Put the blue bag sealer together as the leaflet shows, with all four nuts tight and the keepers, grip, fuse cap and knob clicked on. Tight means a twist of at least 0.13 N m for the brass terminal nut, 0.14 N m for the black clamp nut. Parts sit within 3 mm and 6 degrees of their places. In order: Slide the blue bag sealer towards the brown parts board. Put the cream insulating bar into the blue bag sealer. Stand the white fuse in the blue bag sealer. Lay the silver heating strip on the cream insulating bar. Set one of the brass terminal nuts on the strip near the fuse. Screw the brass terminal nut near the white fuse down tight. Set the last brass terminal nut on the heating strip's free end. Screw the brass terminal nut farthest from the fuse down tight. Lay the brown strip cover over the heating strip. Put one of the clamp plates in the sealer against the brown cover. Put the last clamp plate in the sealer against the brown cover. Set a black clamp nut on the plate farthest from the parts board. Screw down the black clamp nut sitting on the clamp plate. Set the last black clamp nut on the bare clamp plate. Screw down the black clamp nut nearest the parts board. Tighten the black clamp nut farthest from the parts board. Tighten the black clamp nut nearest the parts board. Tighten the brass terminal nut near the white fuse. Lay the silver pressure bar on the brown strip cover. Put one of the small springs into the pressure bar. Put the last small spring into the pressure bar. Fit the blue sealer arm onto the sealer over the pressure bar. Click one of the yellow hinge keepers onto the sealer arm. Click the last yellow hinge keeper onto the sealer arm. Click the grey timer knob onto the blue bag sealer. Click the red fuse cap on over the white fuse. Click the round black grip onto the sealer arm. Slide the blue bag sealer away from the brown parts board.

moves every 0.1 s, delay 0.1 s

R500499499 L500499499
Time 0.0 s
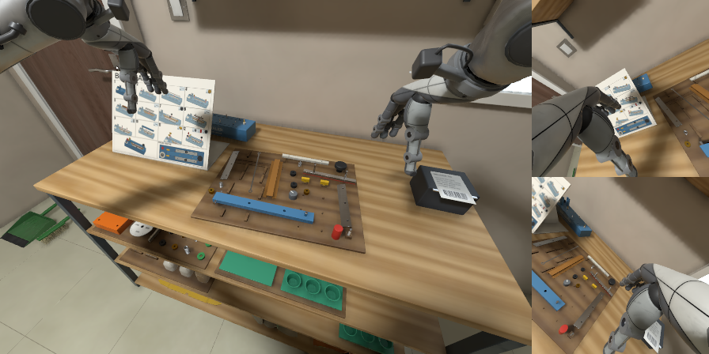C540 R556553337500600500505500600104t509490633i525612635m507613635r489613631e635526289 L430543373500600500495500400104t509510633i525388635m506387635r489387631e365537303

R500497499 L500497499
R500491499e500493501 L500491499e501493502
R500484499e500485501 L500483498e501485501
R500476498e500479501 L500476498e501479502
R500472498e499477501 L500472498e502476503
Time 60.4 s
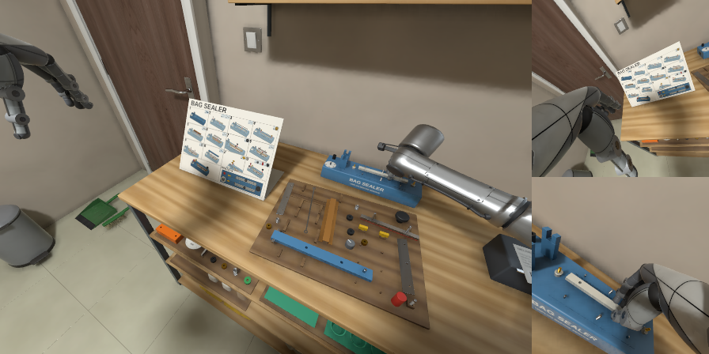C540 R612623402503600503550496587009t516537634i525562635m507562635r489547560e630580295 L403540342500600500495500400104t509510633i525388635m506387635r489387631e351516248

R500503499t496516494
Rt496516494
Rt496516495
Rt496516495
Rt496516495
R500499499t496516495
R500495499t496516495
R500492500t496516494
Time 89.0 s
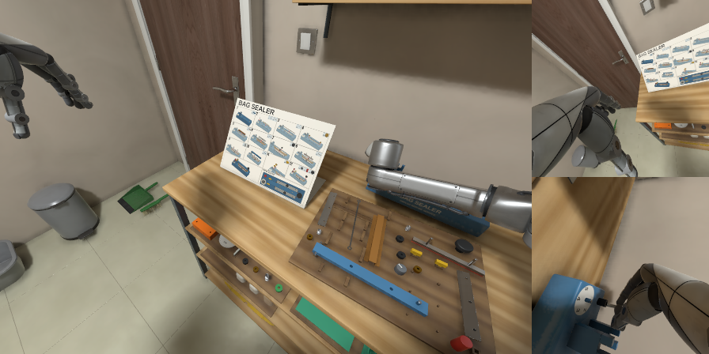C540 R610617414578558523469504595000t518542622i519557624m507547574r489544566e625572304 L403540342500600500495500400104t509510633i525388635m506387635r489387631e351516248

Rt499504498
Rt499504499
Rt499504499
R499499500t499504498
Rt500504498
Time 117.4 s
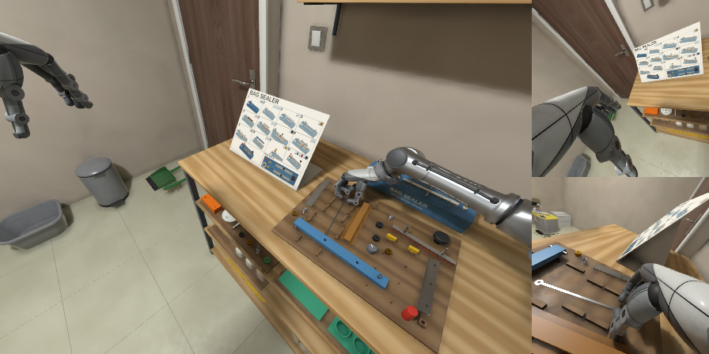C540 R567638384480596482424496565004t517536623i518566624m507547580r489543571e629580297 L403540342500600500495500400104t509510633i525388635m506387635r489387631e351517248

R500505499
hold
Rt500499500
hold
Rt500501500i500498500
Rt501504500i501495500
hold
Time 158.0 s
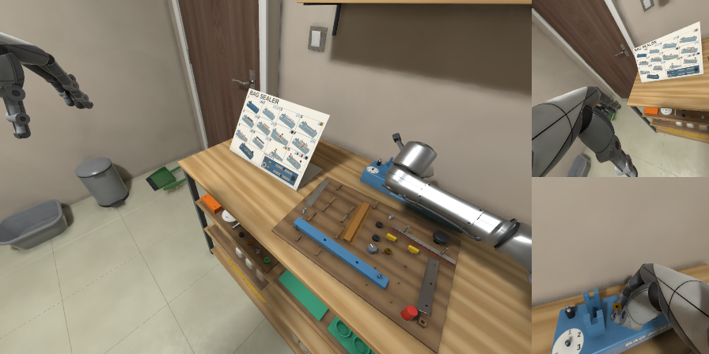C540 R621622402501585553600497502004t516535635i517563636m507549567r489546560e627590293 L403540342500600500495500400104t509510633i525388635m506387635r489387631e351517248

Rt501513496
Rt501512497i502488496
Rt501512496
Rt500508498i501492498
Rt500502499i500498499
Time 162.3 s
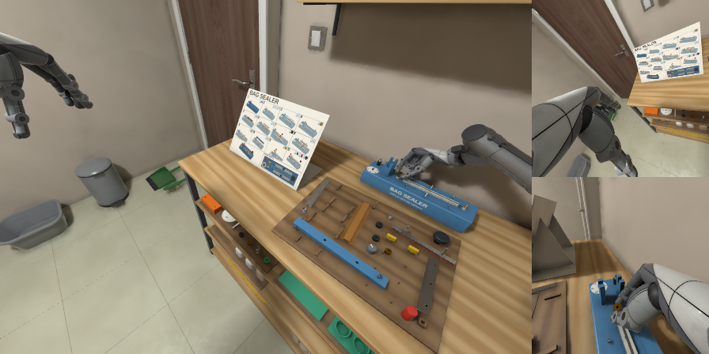C540 R621622404448585500494497600005t516534635i518562635m507548577r489544568e633572294 L403540342500600500495500400104t509510633i525388635m506387635r489387631e351516247

R499499494500533500500t501513496i501492497m500500497r500500497e522490465
R497500495501531501500t501513496m500500497r500501497e513504473
R496500496501530501500e506518481
R495500496501532500500t501511497i501490497m500500497r500501497
R494500497501540500500
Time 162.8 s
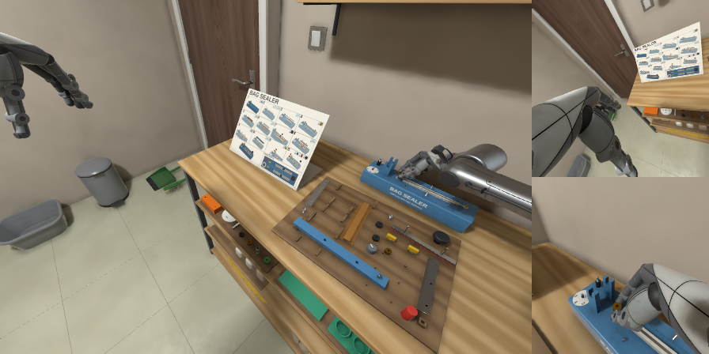C540 R621622403456586527548498587003t516536634i517564635m507548572r489545563e642571279 L403540342500600500495500400104t509510633i525388635m506387635r489387631e351517248

R494500497501549500500t501510497m500500497r500501498
R494500497501556500500
R494500499501559500500t501510497i502488496m500501498r500501499e457535547
R493499500500557499500e449524556
R494499500499551499500e446515556
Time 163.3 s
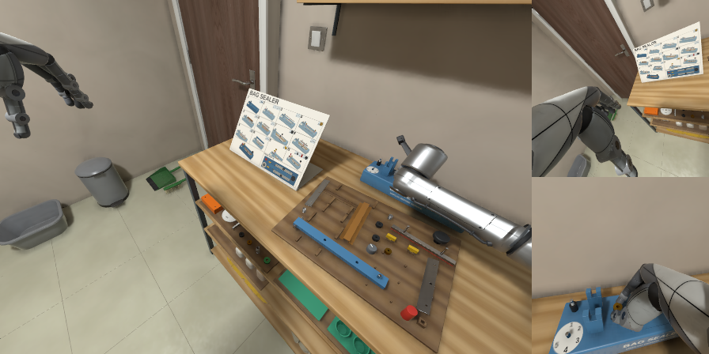C540 R620622403494585553599498515004t516536634i517564635m507549568r489546560e632589287 L403540342500600500495500400104t509510633i525388635m506387635r489387631e351517248

R495499500499534499500t501511497
Rt501511497
Rt501510497
Rt500509497
Rt500508498i501490497
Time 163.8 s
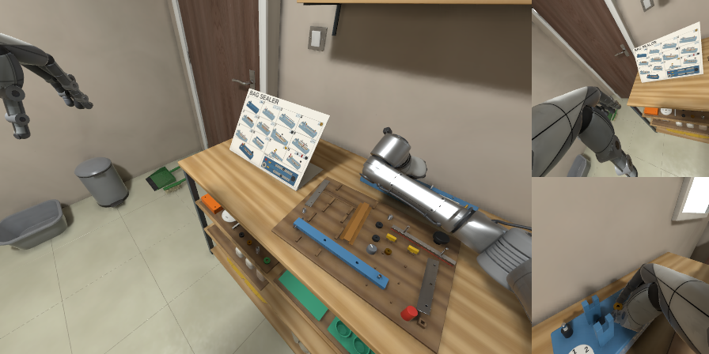C540 R620622403515585551597497476004t516537634i517565636m507549568r489546560e617593302 L403540342500600500495500400104t509510633i525388635m506387635r489387631e351516248

Rt500504499i501496499
Rt500499500i500501500
R500499499499498500500
R500499499499496500500t500499500
R502500499500484500500t500499500i500500499
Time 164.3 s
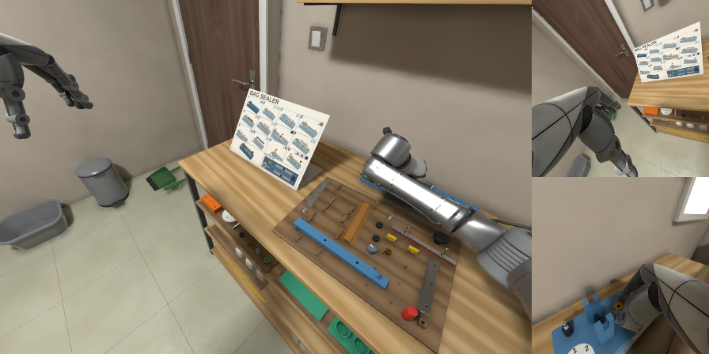C540 R620622403515585550597496478006t516536634i517567636m507549568r489546560e618593302 L403540342500600500495500400104t509510633i525388635m506387635r489387631e351516247

R504500499500470500500t500497500i500501500
R507500498500456500500i500501500e545484455
R507499499500446501500e548473450
R506499499500442501500m500500502r500499503e541468455
R505498500500441501500m500498507r500499506e530462468
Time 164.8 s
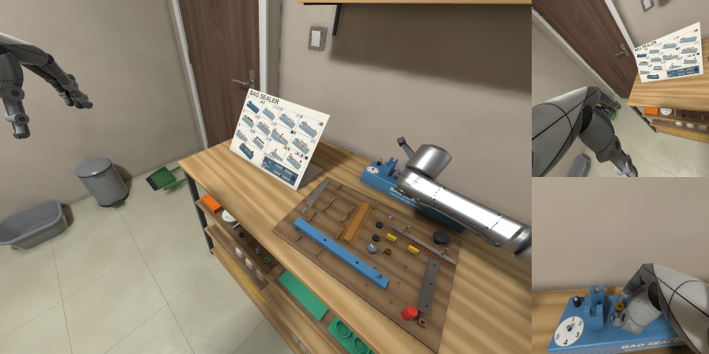C540 R620622404480586547590496544010t516533634i517569636m507549568r489546560e634587286 L403540342500600500495500400104t509510633i525388635m506387635r489387631e351516248

R505497501501449502500m500499505r500499506
R505495502502461502500m500498505r500499506
R504496501502469501500m500498504r500499505
R504497502501471500500m500499504r500499504
R504496503500469500500
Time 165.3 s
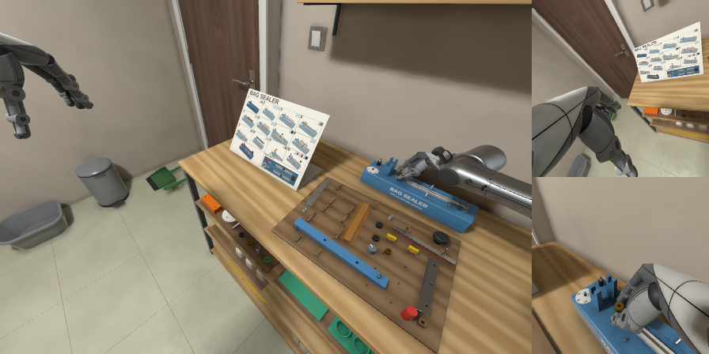C540 R621623403451586518529497596008t516533634i517569636m507545577r489544570e642568282 L403540342500600500495500400104t509510633i525388635m506387635r489387631e351517248

R501496503500467500500m499501502e476516536
R498497502500470501500
R497499500500482501500m500501502
hold
R500497497500499500500
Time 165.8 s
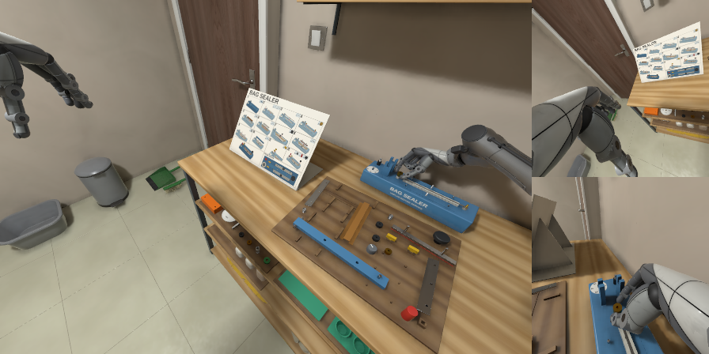C541 R621622404447585498491496599010t515532634i517569636m507547579r489544571e633572294 L403540342500600500495500400104t509510633i525388635m506387635r489387631e351517247

hold
hold
Rt500502500i500496499
Rt501504500i501493499
Ri500494500
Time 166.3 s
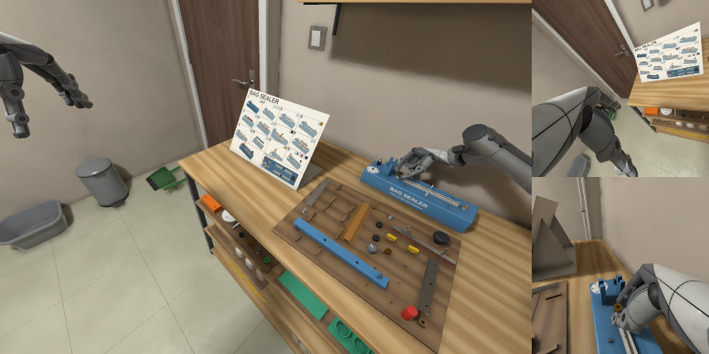C540 R621622404447585498490496599008t516533634i517567635m507547580r489544571e633572294 L403540342500600500495500400104t509510633i525388635m506387635r489387631e351517248

Rt500499500i500496500
Rt500503499i500497499
Rt500508498i501493497m500500497r500500498
Rt501512497i502490496r500500497
Rt501511497m500500496r500500497
R500499499500504500500t501512497i502490497m500500497r500500497
R501499498500517499500t501511497m500500497r500500497
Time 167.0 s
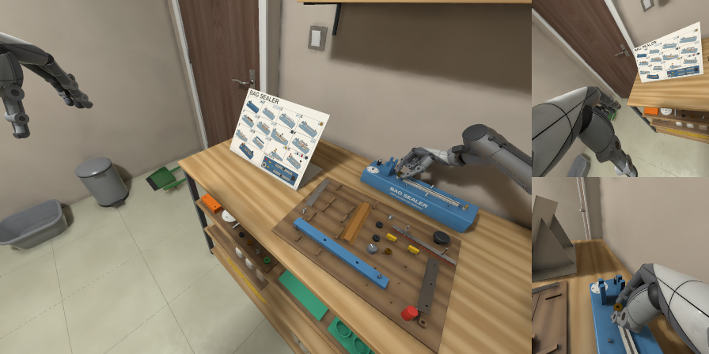C540 R621622404447585498490496599004t516535634i517564635m507547577r489544568e633572294 L403540342500600500495500400104t509510633i525388635m506387635r489387631e351516248

R501498496500529499500t501511497m500500497r500500497
R499499494500532500500t501512496i501492497m500500497r500501497
R497499494501531501500t501512497m500500497r500501497e513504475
R496499496501530501500t501511497m500500497r500501497e505521481
R495499496501532501500t500510497i501489496m500500497
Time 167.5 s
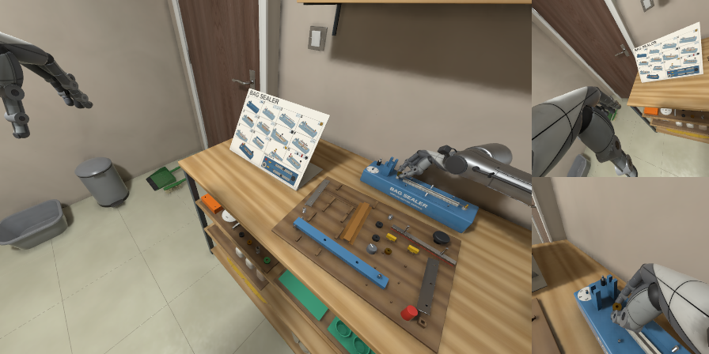C540 R621622403453586520534497594003t516536634i518564635m507547572r489545563e642569281 L403539342500600500495500400104t509510633i525388635m506387635r489387631e351517248

R495500496501541500500t500509497m500501497r500501498
R494500497501551500500t500508498i501489497
R494499497501558500500t500508498r500501499e468539533
R493499499500560500500t500508498e456532549
R493499500500556499500t500509497i502488496e448524557
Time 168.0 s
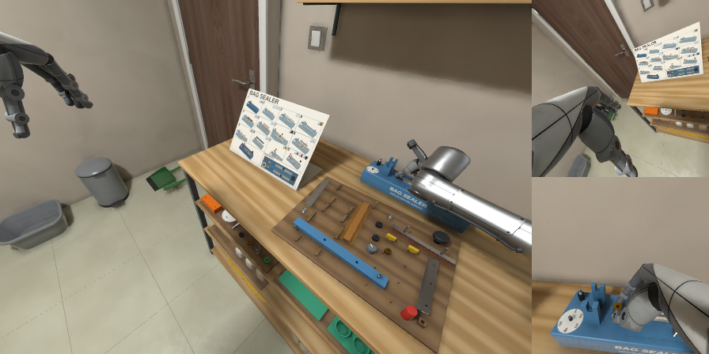C540 R620622403480585549590497542004t516536634i517565635m507548568r489546560e636587283 L403539342500600500495500400104t509510633i525388635m506387635r489387631e351517248

R494499500499550499500t500510497i502489496e445516556
R495499500499534499500t500510497
Rt500510497
Rt500509497
R500499498499501500500t500508498
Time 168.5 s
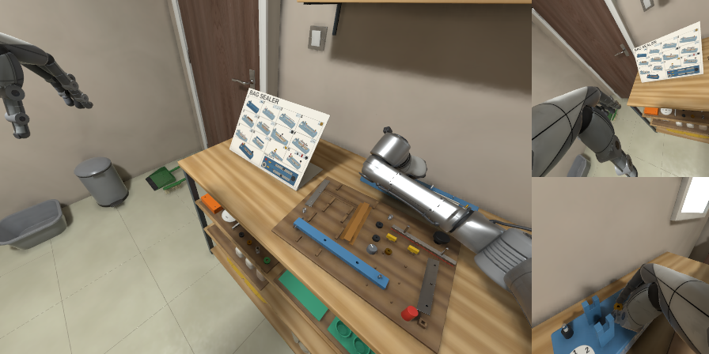C540 R620622403516585551597497475003t516537634i517565635m507548568r489546560e617594302 L403540342500600500495500400104t509510633i525388635m506387635r489387631e351516247

Rt500508498
Rt500507498i502490497
R499499499499500500500t500503499i501496499
R500499499499499500500t500499500i499500500
R500499499499498500500
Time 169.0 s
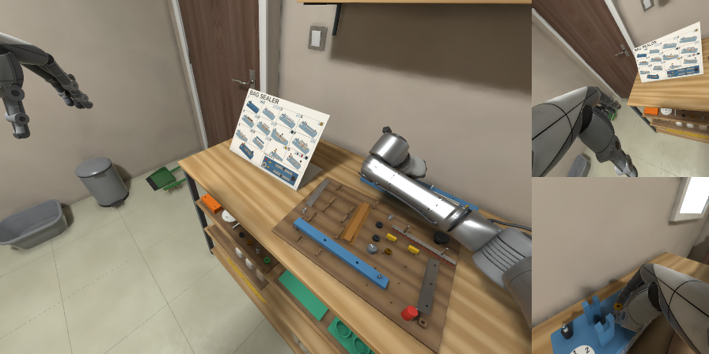C540 R620622403517585550597496474004t516537634i518566636m507548568r489546560e616594302 L403540342500600500495500400104t509510633i525388635m506387635r489387631e351516248

R500499499500496500500t500499500i500500499
R501500498500487500500t500499500
R503500498500475501500t499498500i500501500
R506499498500463501500e539488463
R506499499500456500500t500499500e542481457
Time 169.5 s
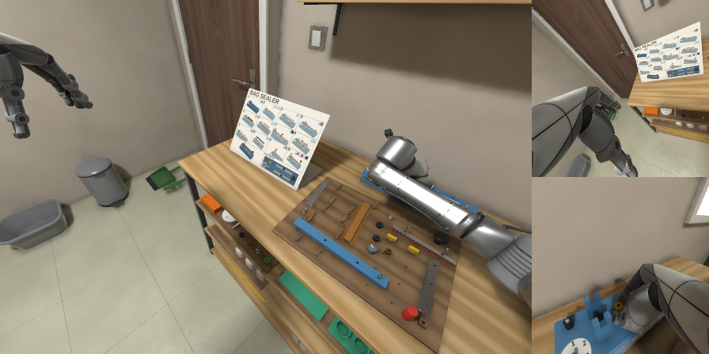C540 R620622403503585552600496500008t516534634i517569636m507548568r489546560e627592292 L403540342500600500495500400104t509510633i525388635m506387635r489387631e351516247

R505499499500452500500m500500501r500500501e539476458
R504499500500451501500t500499500m500499505r500498505e532473464
R505499500500452502500r500497507e525468474
R504498501501453502500m499499508r500498507
R505497501501458501500r500500505
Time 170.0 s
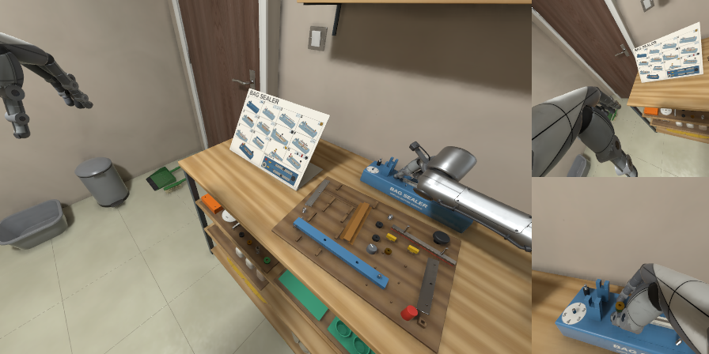C540 R620623403467586539573497569008t516533634i517569636m507547572r489544565e640581279 L403540342500600500495500400104t509510633i525388635m506387635r489387631e351517248

R505495502502465501500m500500505r500500503
R505496502501470501500r500500502
R503496503500469500500t500499501m500500502
R501497504500466500500r500500501
R498497502501471501500i500500499m500500501
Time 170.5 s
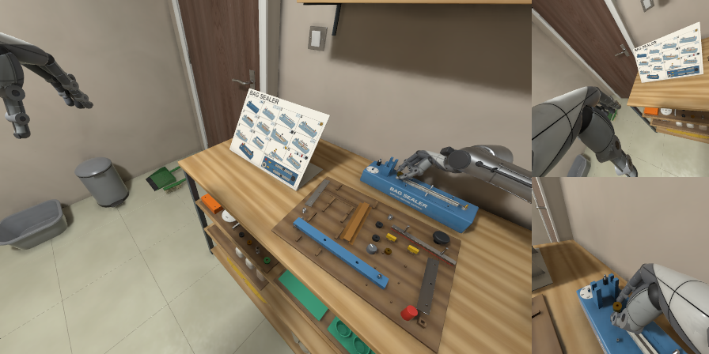C540 R621622403449585511517497598009t516533634i517569636m507547579r489543571e640569285 L403540342500600500495500400104t509510633i525388635m506387635r489387631e351517248

R496498500500484501500
Ri500501500
hold
R500498498500500500500
hold
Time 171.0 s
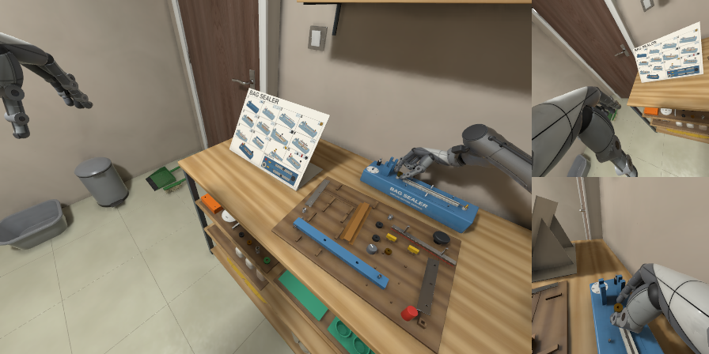C540 R621622404447585498491497599010t515532635i517569635m507547580r489543571e633571294 L403540342500600500495500400104t509510633i525388635m506387635r489387631e351516247

hold
Rt501505500i500497500
Rt501507500i500495500
Rt501507500i500495500
Rt500501499i500495500
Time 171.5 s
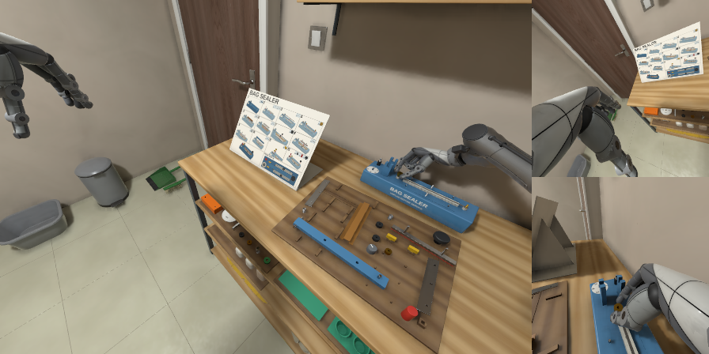C540 R621622404447585498490497599006t516534635i517567636m507547580r489543571e633571294 L403540342500600500495500400104t509510633i525388635m506387635r489387631e351516248

Rt501506498i501497499
Rt501510497i501493497m500500498r500500498
Rt502515496i502489496m500500496r500500497
Rt502515496r500500497
R501499499500508499500t501514496m500500497r500500497
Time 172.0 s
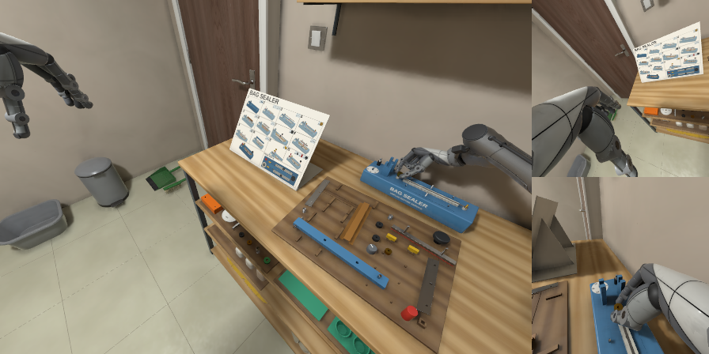C540 R621622404447585498490497599004t516536635i517564635m507547578r489543569e633571294 L403540342500600500495500400104t509510633i525388635m506387635r489387631e351516248

R501499498500521499500t501514496m500500497r500500497
R501499496500530499500t501514496m500500497r500500497
R500499495501531500500t502515496i501491497m500500497r500501497
R497500495501529501500t502514496m500500497r500501497e511504478
R496500496501529501500e505519483
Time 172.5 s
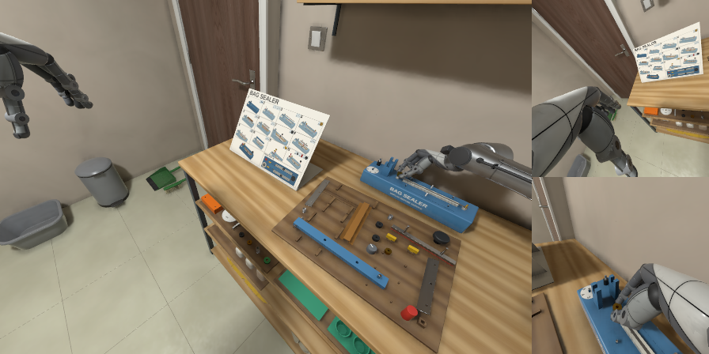C540 R621622404451586515526497597003t516536635i517564635m507547573r489544564e641566283 L403540342500600500495500400104t509510633i525388635m506387635r489387631e351517248

R496500497501531501500t501513496m500500497r500501497e499529490
R495500497501540501500e492536499
R495500497501550500500e482541514
R494499498501557500500t501512496m500501499r500501499e470539532
R494499499500560500500t501512496e457534549
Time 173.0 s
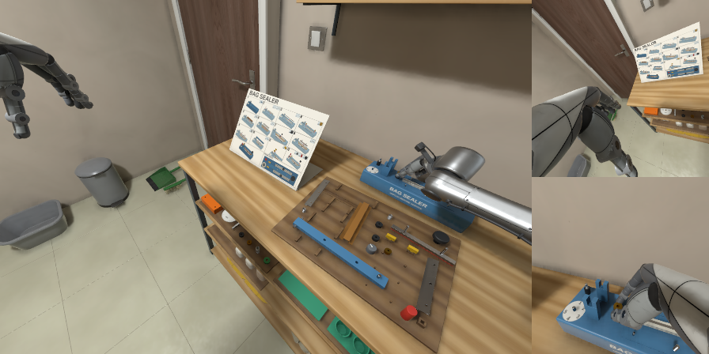C540 R620622403471585543580497561002t516537635i517565635m507547569r489545561e640580280 L403539342500600500495500400104t509510633i525388635m506387635r489387631e351517248

R494499500500557500500t501512496i502489496m500501499e448526557
R494499500499551499500t501513496e445518556
R496499499499534499500t501513496e459509539
R498499499t501512497
R500499498t501511497i502487496
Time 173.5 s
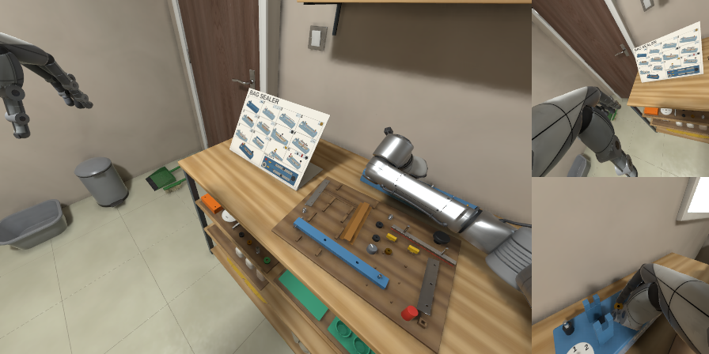C541 R620621403515584551597497477003t516538634i517566635m507548568r489546560e619592301 L404540342500600500495500400104t509510633i525388635m506387635r489387631e351517247

R501499498499501500500t501511497
R500499499499501500500t500508498i501491498
R500499499t500503499i500496499
R500500499499499500500t500500499i500500499
R500500498500498500500t500499500i500500499
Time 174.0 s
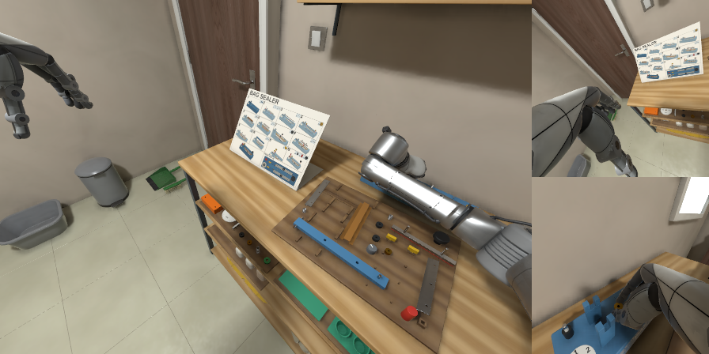C540 R620622403517585550596497474003t516538635i517566636m507548568r489546560e617592303 L403540342500600500495500400104t509510633i525388635m506387635r489387631e351516247

R501499498500496500500i500501500
R502499498500486500500t500499500
R503499498500473500500t500498500i500502500
R505500498500462500500e540486461
R506499499500454501500t500498500e543478456
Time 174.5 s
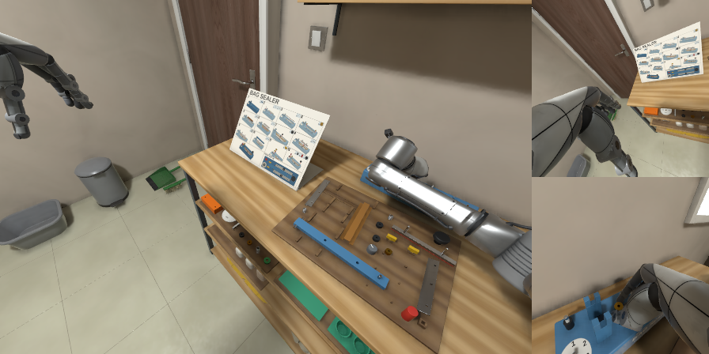C540 R620622403503585552600496501007t516535634i517569635m507548568r489546560e628589292 L404540342500600500495500400104t509510633i525388635m506387635r489387631e351516247

R506499499500450501500t500498500m500500502r500499502e539475456
R505499500500448501500t500498500m500499506r500499505e531472464
R504498501501452501500i500499500m499498508r500497507e522469477
R504497501501457501500t500499500m499499507r500498507
R504497501501461501500m500500505r500499506
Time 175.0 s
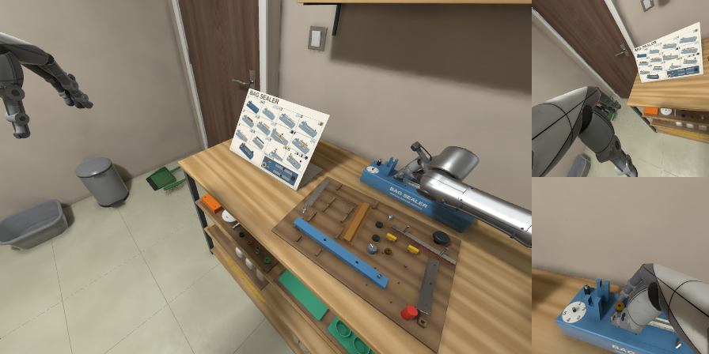C540 R620622403466586538571497571010t516533634i517570635m507547574r489544565e641578279 L403540342500600500495500400104t509510633i525388635m506387635r489387631e351517248

R505496501501466501500
R505496502501470501500m500500502
R502496503501472500500m499500502
R500496503500469500500e478515533
R500497503500466500500e466519548
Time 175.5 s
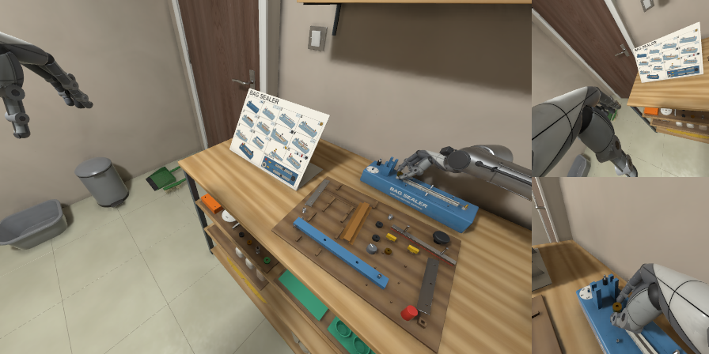C540 R621622404449585510513496599009t515532634i517569635m507546579r489543571e638568288 L403540342500600500495500400104t509510633i525388635m506387635r489387631e351517248

R498498501500472501500
R497499499500486501500i499500500
hold
hold
hold
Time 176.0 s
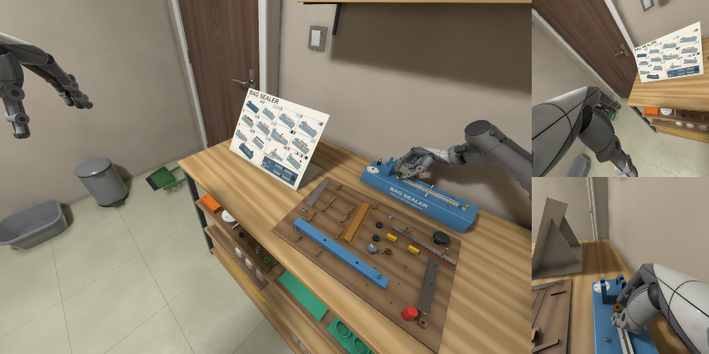C541 R621622403447585494483496598010t515532634i516569635m506547580r489543571e630571298 L403540342500600500495500400104t509510633i525388635m506387635r489387631e351516247

hold
Rt500503500i500498500
R499499499t501506500i501495500
hold
Rt500500499i500495500
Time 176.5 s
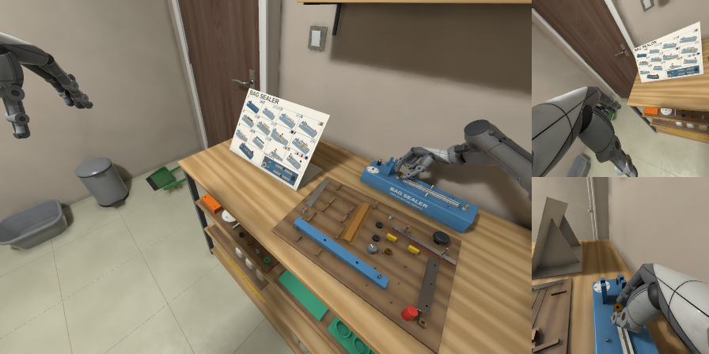C540 R621622404448585494483496598007t516533635i517567635m506547580r489543571e630571298 L403540342500600500495500400104t509510633i525388635m506387635r489387631e351516247

Rt501503499i500499500
Rt501508498i501495498m500500499r500500499
Rt501513497i501491497m501500497r500500497
Rt501514496i501490496m501500496
R500498499500503500500t501513497r500500497
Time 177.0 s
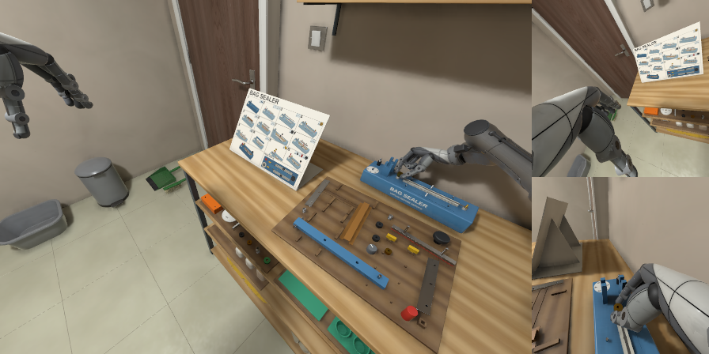C540 R621622404448585494483496598004t516535634i517564635m507547579r489543570e630571298 L403540342500600500495500400104t509510633i525388635m506387635r489387631e351516248

R502499498500516499500t501513497m500500497r500500497
R502499497500528499500t501513496m500500497r500500497
R501499494501533500500t501513496i501493498m500500497r500501497e528489460
R498500495501532501500t501513496i501492498m500500497r500501497e518496469
R496500496501530501500t501513496m500500497r500501497e510509477 Le499503505
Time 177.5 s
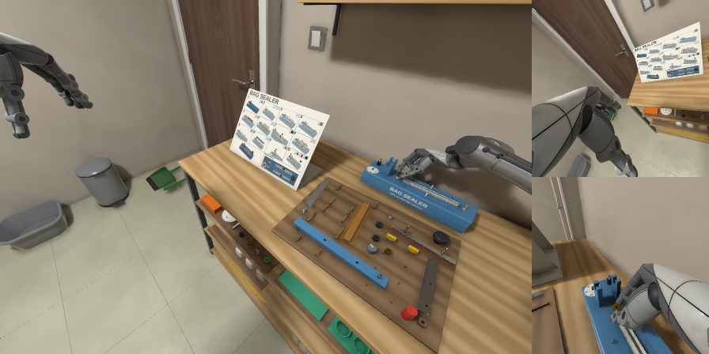C540 R621622404450586513521497598003t516536634i517564635m507547573r489544564e641568283 L403539342500600500495500400104t509510633i525388635m506387635r489387631e351516248

R495500496501532501500t501512496i502490497m500500497e504522483
R495500496501535500500t501512497m500500497r500501498
R495500497501539500500t501511497m500501498
R495500497501545500500t500510497m500501498r500502499
R495500498501550500500t500510497e473534529
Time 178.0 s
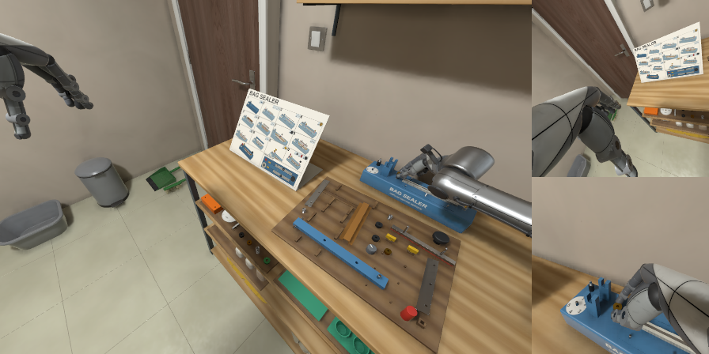C540 R620622403467585540574496567003t516537634i518565635m507548569r489546561e639582279 L403540342500600500495500400104t509510633i525388635m506387635r489387631e351517248

R494500499500552500500t500510497e464529542
R494499500500552500500t500510497e455524551
R494499500499548500500t500511497e450518553
R495499500499542499500t500511497e451511548
R496499500498526499500t500511497
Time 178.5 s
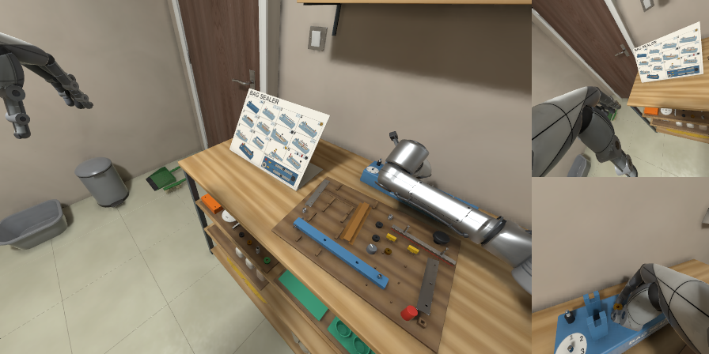C540 R620622403505584553600497494003t516537634i517565635m507548568r489547560e624592296 L403540342500600500495500400104t509510633i525388635m506387635r489387631e351517248

Rt500511497i501489496
Rt500509497i501488496
Rt500509497
Rt500507498i502491497
R500500499t500503499i501497499
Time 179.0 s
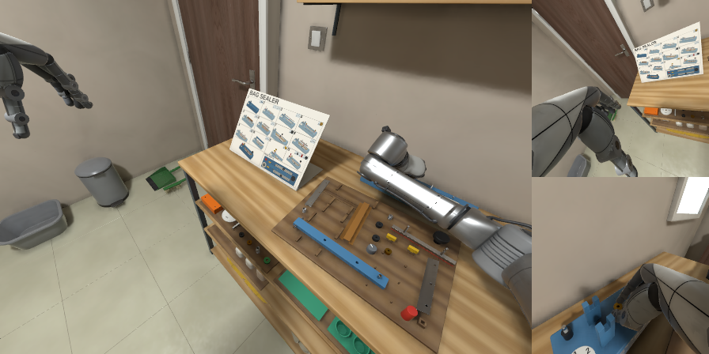C540 R620622403518585550596496472003t516537634i517565635m507548568r489547560e616593303 L403540342500600500495500400104t509510633i525388635m506387635r489387631e351516248

R500500499500499500500t500499500i500501500
R501499499500498500500
R501499499500495500500t500499500
R503500498500484500500t500499500i499500500
R504500498500471501500t500497500i500502500
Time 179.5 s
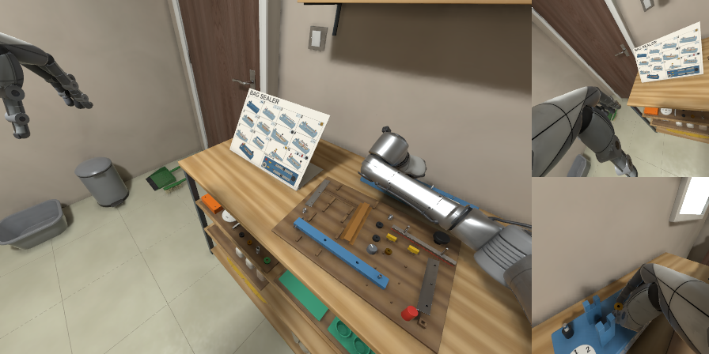C540 R620621403516585550597496475005t516536634i517568636m507548568r489547560e617593302 L403540342500600500495500400104t509510633i525388635m506387635r489387631e351516248

R506500498500459501500e542487458
R506499498500452500500m500500501e544479454
R505499498500449500500t500499500m500500502r500498505e539475456
R504499500500449501500t500499500i500499500m499499508e531470466
R504499501500452502500m499499505r500499506
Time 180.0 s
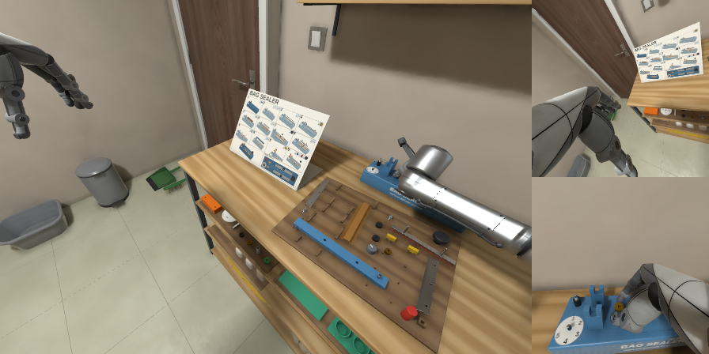C540 R620622403481586548590496544009t516533634i517570636m507548569r489546562e636586283 L403540342500600500495500400104t509510633i525388635m506387635r489387631e351516248

R504498501501456502500m500498505r500499506
R505497501501460501500m500499504
R506496502501466501500m500499504r500499503
R505495502501470500500
R501496503501470500500m500501502
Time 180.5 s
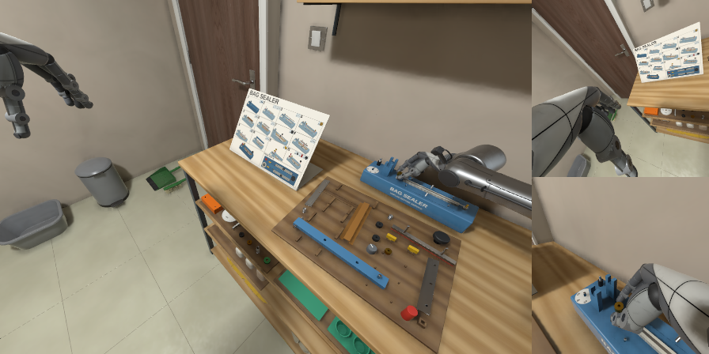C540 R621622403451585518530497595008t516533634i517569636m507545578r489544571e641567283 L403540342500600500495500400104t509510633i525388635m506387635r489387631e351517248

R500497503500467500500
R499497503500466500500e462517551
R497498501500477501500m500501501
R497500498499490501500
hold
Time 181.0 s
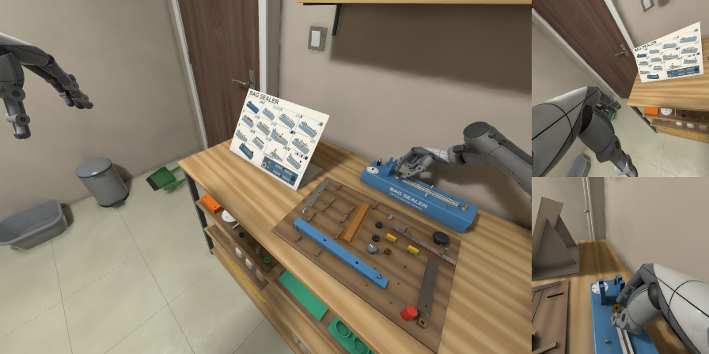C541 R621622404447585495484496599010t515532634i517569636m507547579r489544571e630573298 L403540342500600500495500400104t509510633i525388635m506387635r489387631e351516247

hold
hold
hold
Rt500503500i500496500
Rt501504500i500494500
